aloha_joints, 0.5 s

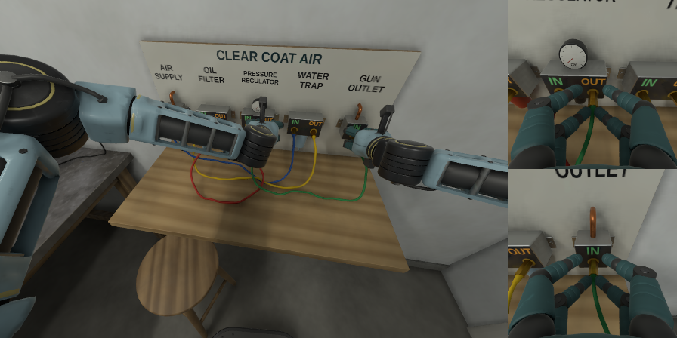R joints 116 65 -121 123 -155 58 0, 602 -264 145, 92 -8 -39, -8 -100 0, 26, tips 19 -21 131, 19 21 131, -19 11 131, -19 -7 131. L joints 116 15 -120 101 -143 63 17, 627 5 143, 91 -8 -40, -8 -100 0, 27, tips 18 22 131, 19 -21 131, -19 -9 130, -19 10 130. Torso joints 637. Base. Head 4 45. Camera 136 5 459, 70 5 -71, 7 -100 0
[2.021, 0.268, -2.089, 1.764, -2.499, 1.093, 0.303, 0.24, 0.018, 0.022, 0.131, 0.019, -0.021, 0.131, -0.019, -0.009, 0.130, -0.019, 0.010, 0.130, 2.027, 1.127, -2.117, 2.148, -2.709, 1.006, 0.003, 0.24, 0.019, -0.021, 0.131, 0.019, 0.021, 0.131, -0.019, 0.011, 0.131, -0.019, -0.007, 0.131, 0.637, 0.000, 0.000, 0.000, 0.069, 0.784]

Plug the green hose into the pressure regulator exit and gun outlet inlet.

[2.019, 0.268, -2.091, 1.765, -2.501, 1.094, 0.305, 0.62, 0.018, 0.043, 0.131, 0.019, -0.043, 0.131, -0.019, -0.045, 0.130, -0.019, 0.045, 0.131, 2.029, 1.130, -2.118, 2.157, -2.704, 1.013, 0.001, 0.63, 0.019, -0.043, 0.131, 0.019, 0.043, 0.131, -0.019, 0.045, 0.131, -0.019, -0.045, 0.131, 0.637, 0.000, 0.000, -0.001, 0.069, 0.784]
